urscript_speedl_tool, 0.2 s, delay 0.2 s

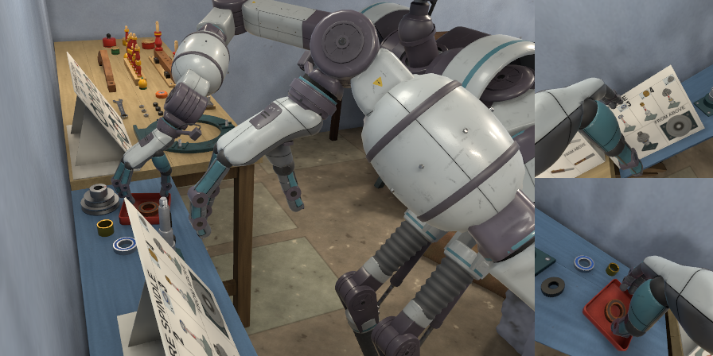R -284 643 1064, 0 100 0, -93 0 -37, 66, tips 21 15 154, 33 99 155, 9 103 154. L -10 370 576, 0 100 0, 92 0 39, 119, tips 22 14 152, 30 -130 154, 6 -130 154. Base. Camera 703, 2 48 88, 100 -4 0

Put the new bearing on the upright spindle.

speedl(in_tool([0.182, 0.108, -0.001, -0.01, 0.01, -0.11]), a=5) # right
rq_move(112) # right
set_thumb([-0.001, 0.005, 0.000]) # right
set_index([0.000, 0.000, 0.000]) # right
set_middle([0.000, 0.000, 0.000]) # right
speedl(in_tool([0.000, 0.000, 0.000, 0.00, 0.00, 0.00]), a=5) # left
rq_move(0) # left
set_thumb([0.000, 0.000, 0.000]) # left
set_index([0.000, 0.000, 0.000]) # left
set_middle([0.000, 0.000, 0.000]) # left
set_base([0.000, 0.000, 0.00])
